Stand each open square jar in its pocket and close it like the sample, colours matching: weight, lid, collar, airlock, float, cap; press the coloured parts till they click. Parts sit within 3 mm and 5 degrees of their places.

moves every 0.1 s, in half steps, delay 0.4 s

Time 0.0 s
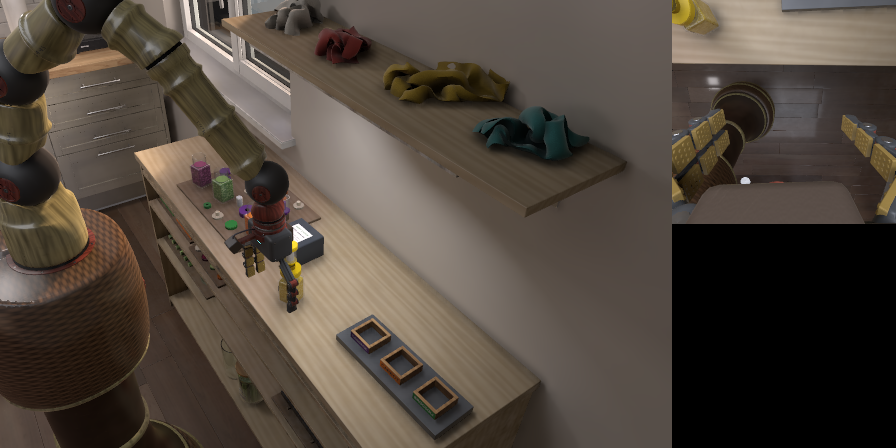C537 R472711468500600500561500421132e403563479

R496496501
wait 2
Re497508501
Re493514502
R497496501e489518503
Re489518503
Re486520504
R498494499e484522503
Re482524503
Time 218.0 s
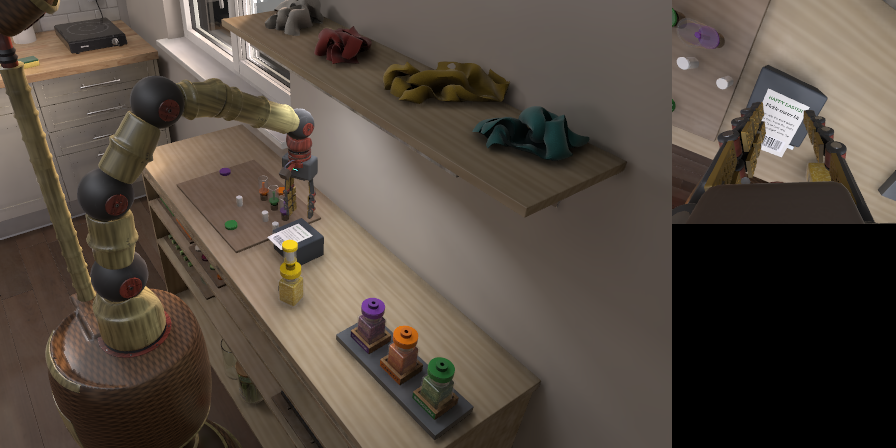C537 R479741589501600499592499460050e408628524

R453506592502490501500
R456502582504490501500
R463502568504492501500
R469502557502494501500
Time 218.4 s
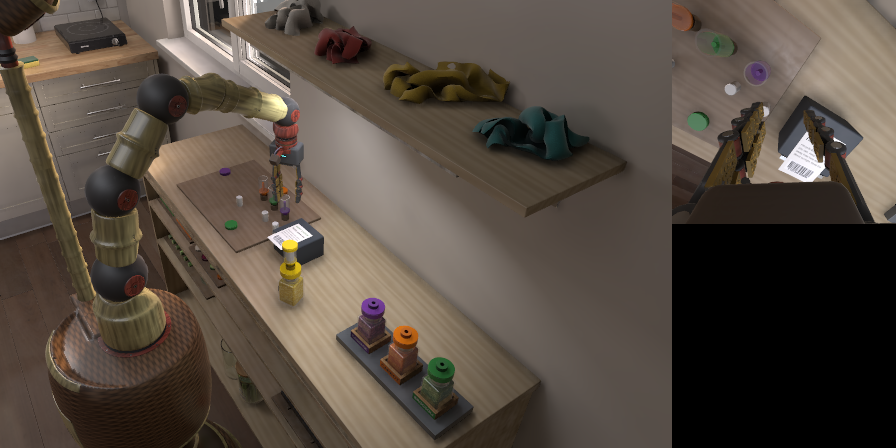C537 R468742610501600499596499470050e408631534

R476502547
R481500538
R487498525
R491496514
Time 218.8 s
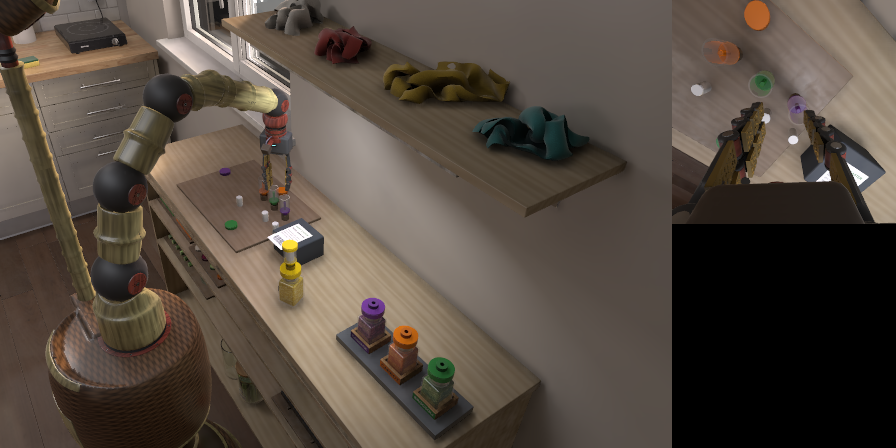C537 R459744628500600499597499477050e408635544

R494498504
hold
hold
hold
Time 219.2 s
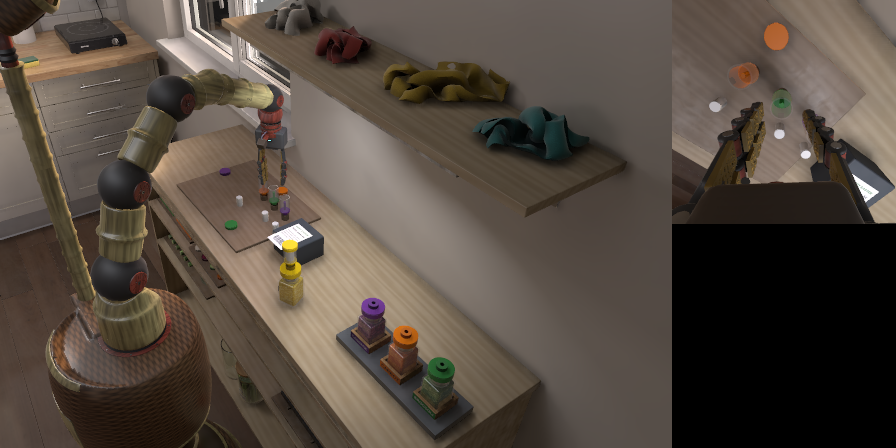C537 R455745636500600499598499478050e408638550

hold
R499496496
R502496494
R503496492
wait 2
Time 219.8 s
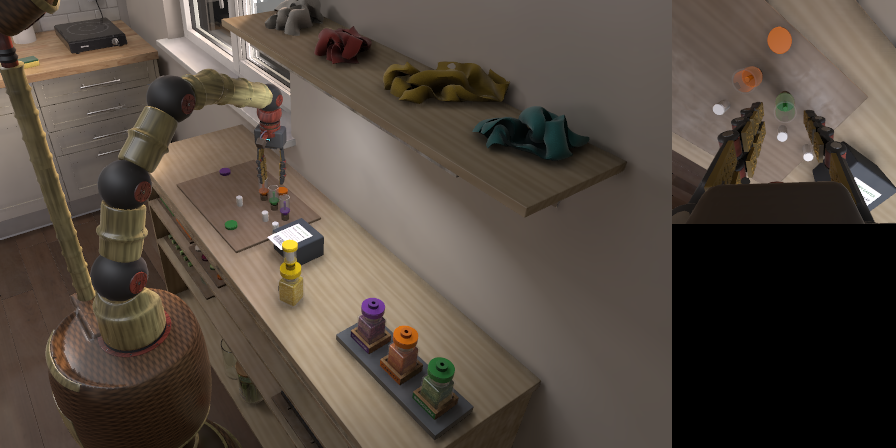C537 R455745637500600500598500478050e407638550

R499496497
hold
R499500497
R501512498
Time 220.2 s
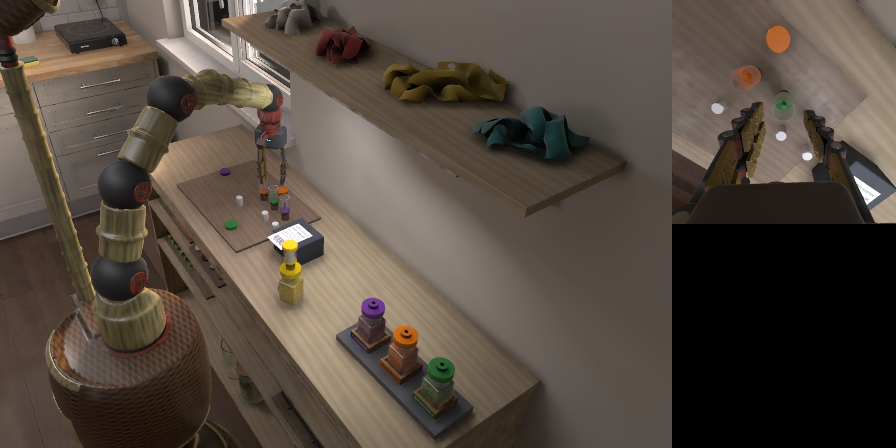C537 R455745637500600500598500478050e408638550

R501526498
R501540498
R499542497
R499536497
R499526497502500501472
R501516498
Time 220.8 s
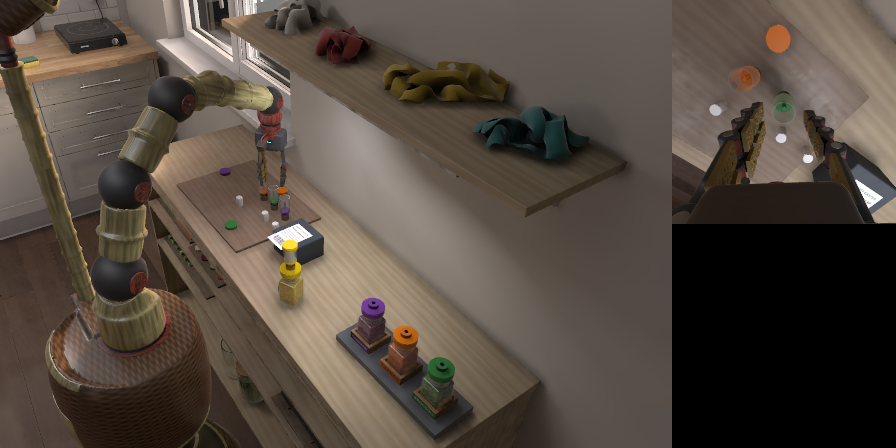C537 R455748637500600500598500478050e408639551

R501510498
hold
hold
hold
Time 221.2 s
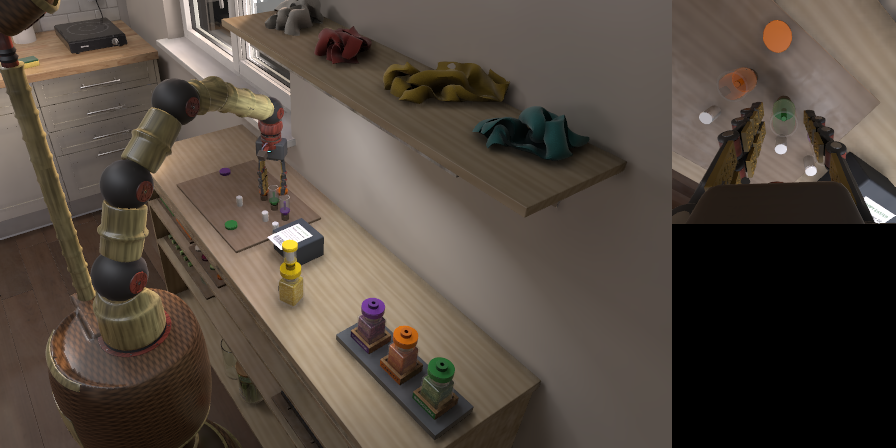C537 R455756637500600500598500478050e409641553

R499496496
hold
hold
hold
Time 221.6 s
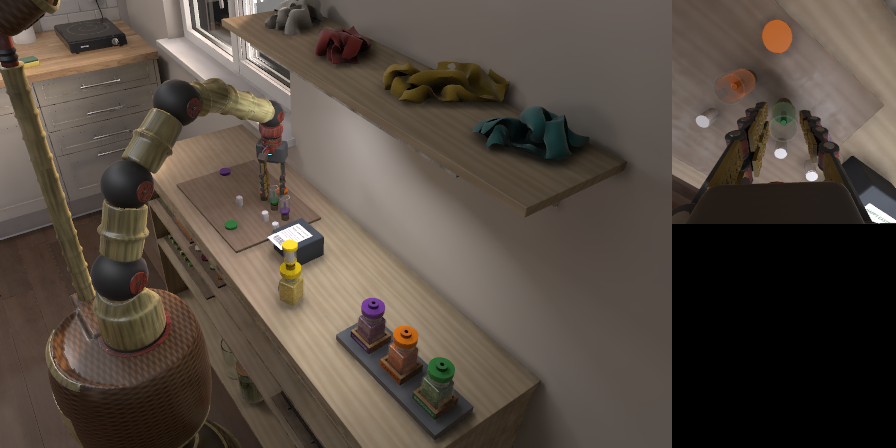C537 R455758637500600500598500478036e410642553

R499480497
R499462497
R499440496
R503432492
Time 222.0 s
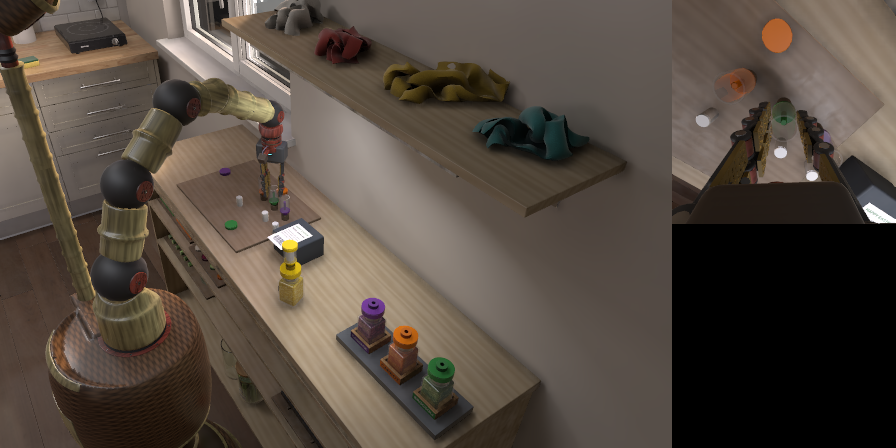C537 R455758637500600500598500478032e410642553

R507426485500502500500
R509432478
R514436471500504500500
R519442462498504499500
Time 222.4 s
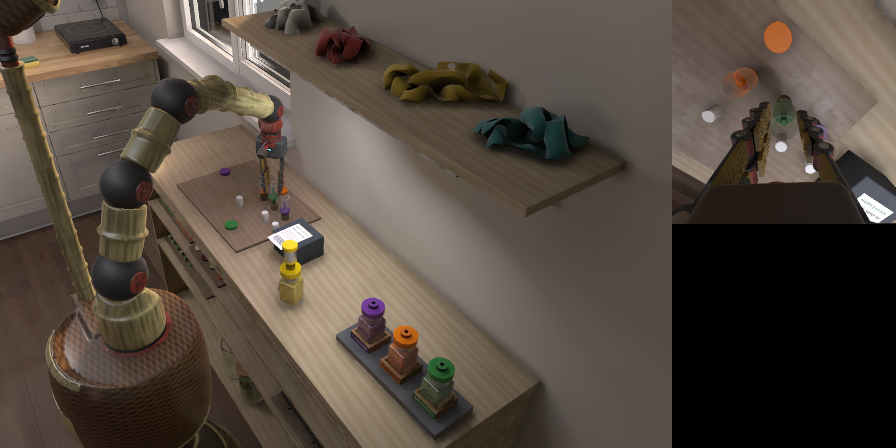C537 R455752637500600500598500478032e409640552

R526450454498504499500
R528456446500504500500
R533462439500506500500
R538468430500506500500
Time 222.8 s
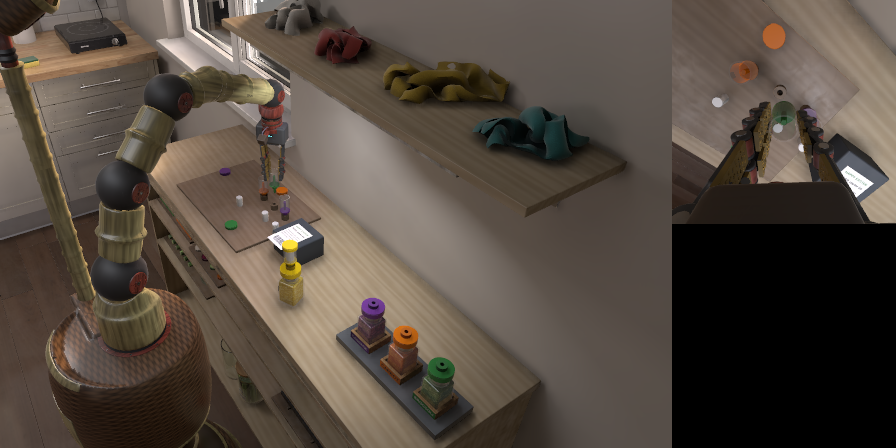C537 R457739634500600501597500477032e407635546

R543476421498508499500
R548480413498508499500
R553486404500508500500
R557488397500510500500
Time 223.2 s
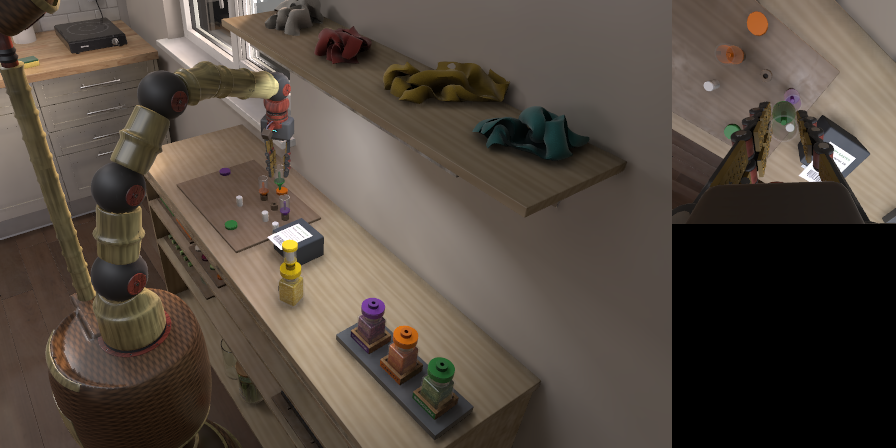C537 R463730624500600501596500473032e406631538

R558490393498512499500
R558488395498512499500
R558490395498512499500
R558490393498512499500
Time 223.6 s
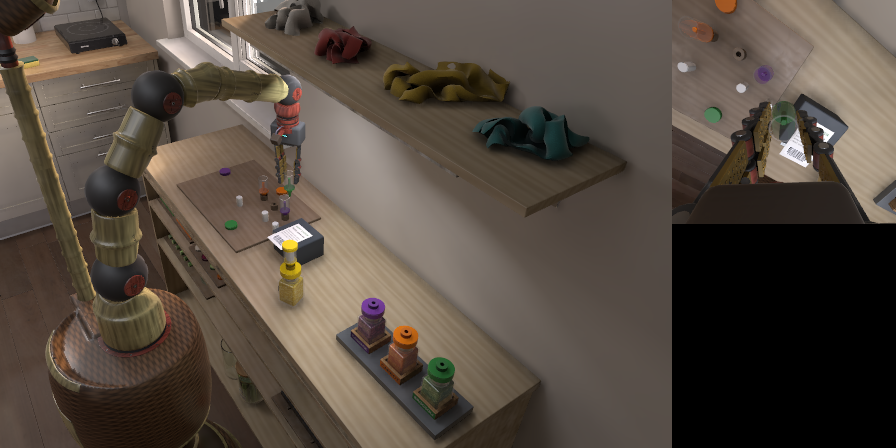C537 R472726607500600501595500468032e407627529

R558490393498512499500
R560490394498512499500
R560490394498512499500
R560488394499512497500
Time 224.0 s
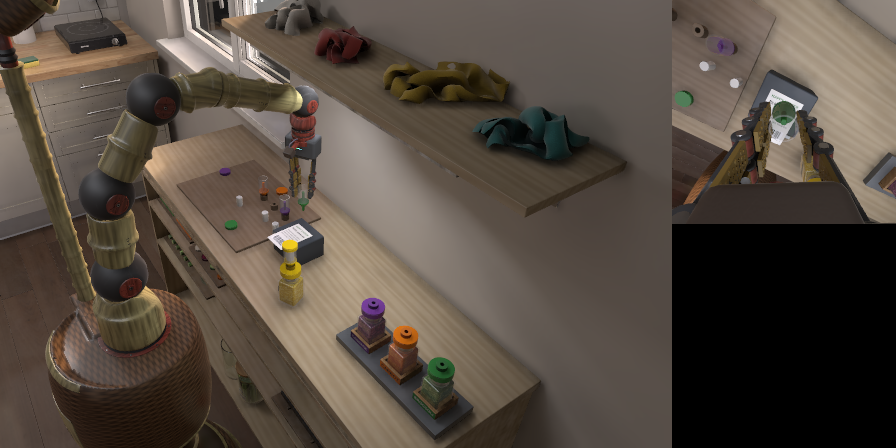C537 R484725586500600501592501461032e407625520

R558488395499512497500
R558488395498514499500
R558490395498514499500
R560492395498514499500
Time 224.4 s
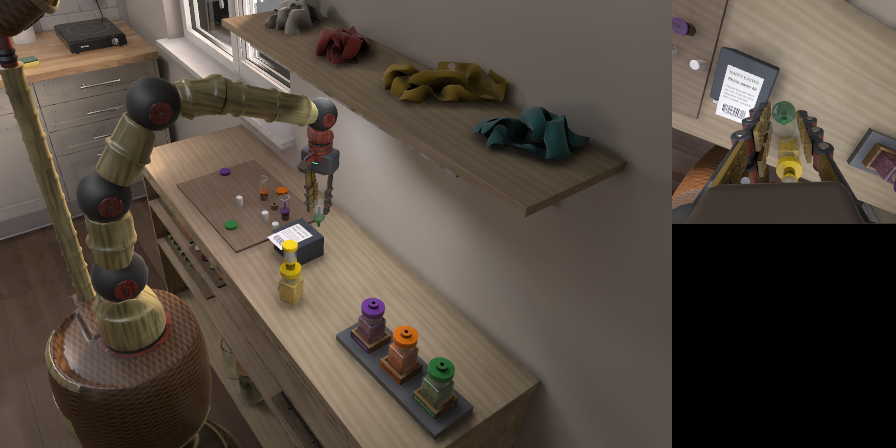C537 R496723565499600501588501453032e409624513

R560490395498512499500
R558490395498512499500
R558490395499512497500
R558490395499514497500
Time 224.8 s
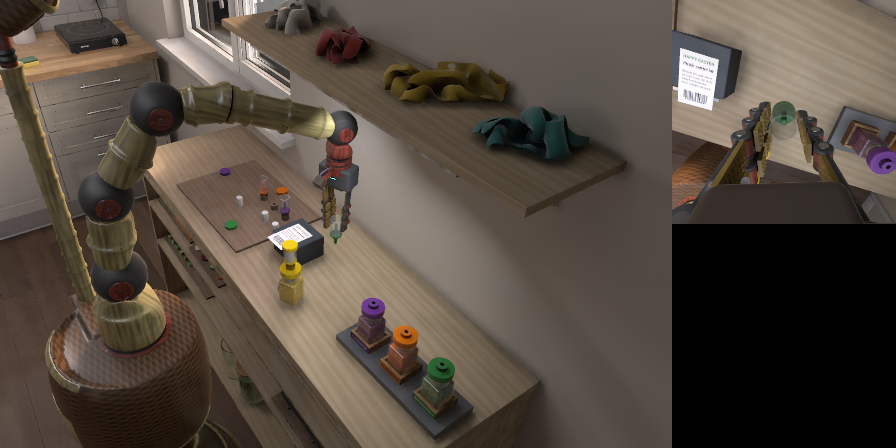C537 R508722544499600501584501445032e413625508

R557488397499512497500
R557490397498512499500
R557490397498512499500
R557490397498512499500
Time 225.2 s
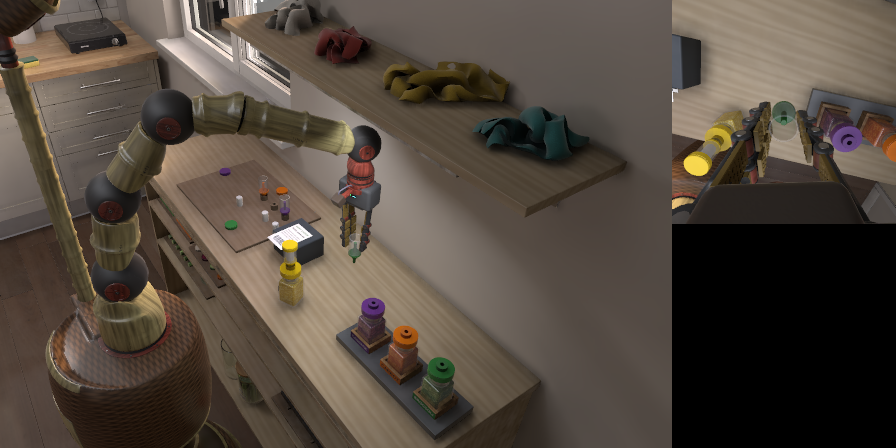C537 R521720522499600501578501438032e420626503

R557490399499510497500
R554488400499510497500
R553488402498510499500
R553490402498510499500
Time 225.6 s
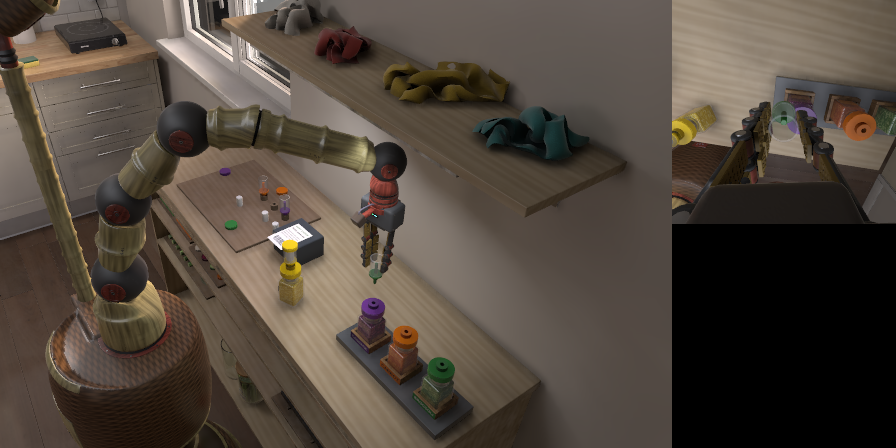C537 R533719501499600501573501431032e430630496

R553492404498508499500
R552492406499508497500
R548494411499506497500
R545498416499506497500
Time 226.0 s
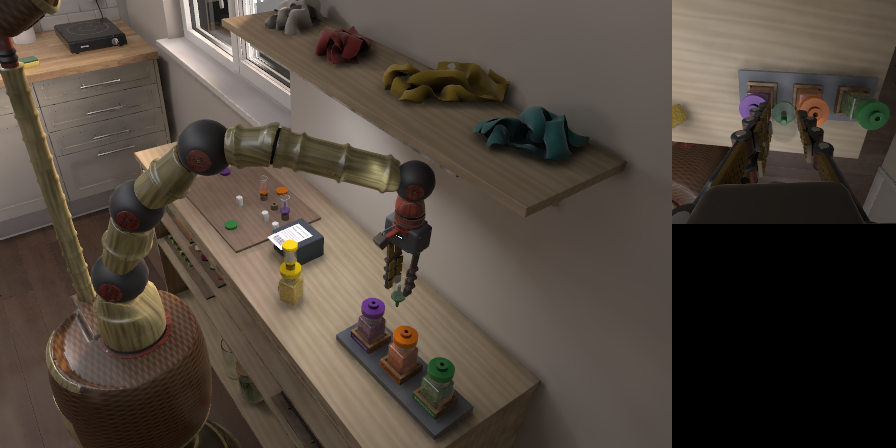C537 R545717480499600501567501426032e441636489

R537502426498504499500
R531506439498504499500
R524510453
R518514466
